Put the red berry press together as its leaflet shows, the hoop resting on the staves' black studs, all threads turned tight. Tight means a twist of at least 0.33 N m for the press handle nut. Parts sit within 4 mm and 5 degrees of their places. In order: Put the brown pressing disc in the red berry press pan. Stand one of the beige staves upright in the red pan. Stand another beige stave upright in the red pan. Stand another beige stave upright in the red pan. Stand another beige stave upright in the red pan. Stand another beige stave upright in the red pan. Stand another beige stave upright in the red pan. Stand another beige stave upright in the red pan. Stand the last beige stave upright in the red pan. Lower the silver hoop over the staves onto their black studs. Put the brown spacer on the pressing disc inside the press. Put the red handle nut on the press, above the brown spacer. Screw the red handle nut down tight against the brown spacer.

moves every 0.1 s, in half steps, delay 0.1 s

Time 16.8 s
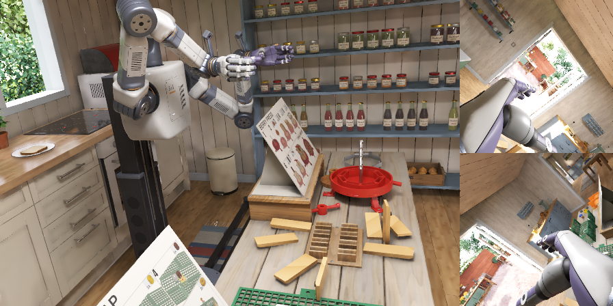C519 R517539562597502477477497403096t515488623i521606624m504606625r487607622l472604602e437496546 L542542637523496403403509477096t515512623i521394624m504394625r487393622l472396602e507621716

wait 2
Li501500500r500511501l500502501
Li502500500m501500500r500542494l502524507
Li502500500m502500500r502563467l506554496
Lr503551448l507561468
Ll505539455
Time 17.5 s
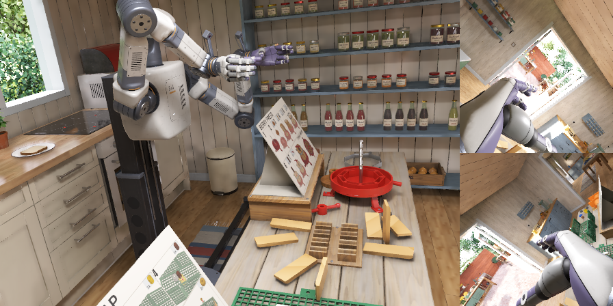C519 R517539562597502477477497403096t515488623i521606624m504606625r487607622l472604602e437496546 L542542637523496403403509477096t515512623i523395624m505394625r488437614l474423609e507621716

Ll501511465
Ll500499484
Lr500499495l500499494
Ll501500497 B500503497
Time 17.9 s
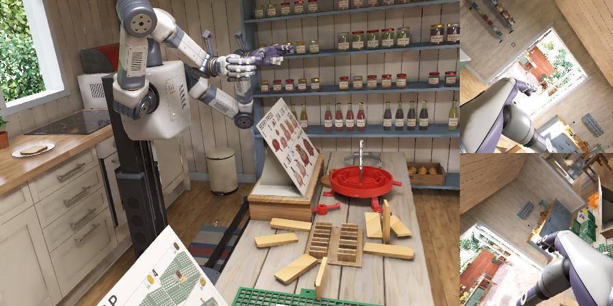C519 R517539562597502477477497403096t515488623i521606624m504606625r487607622l472604602e437496546 L542542637523496403403509477096t515512623i523394624m506394625r490460571l478461563e507621716

B500511489
Lr500500499 B500523478
B499535467
B498545458
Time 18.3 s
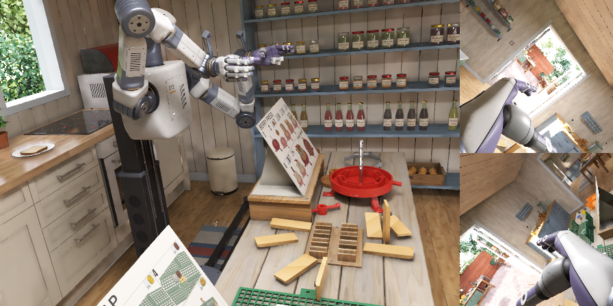C519 R516539562597502474474498403096t515488623i521606624m504606625r487607622l472604602e435496549 L542542636520497402402510480096t515512623i523394624m506394625r490460566l479461560e511621717

B497554450
B495560444
B491564440
B488566438
